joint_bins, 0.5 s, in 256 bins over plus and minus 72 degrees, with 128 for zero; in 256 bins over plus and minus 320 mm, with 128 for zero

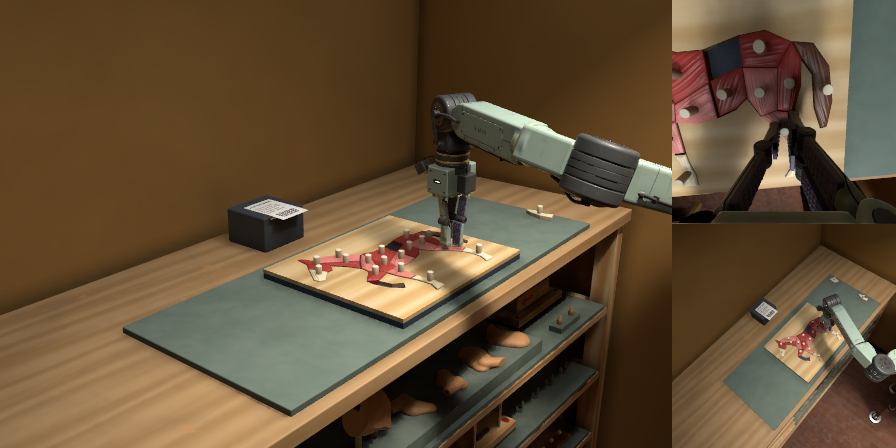R joints -78 109 84 103 70 91 -20, 666 194 58, 0 0 -100, -12 -99 0, 9. Torso joints 586. Base. Camera -118 1448 617, 61 -71 -34, -76 -65 0

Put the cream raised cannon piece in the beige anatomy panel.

128 128 128 128 128 128 128 45 128 128 128 128
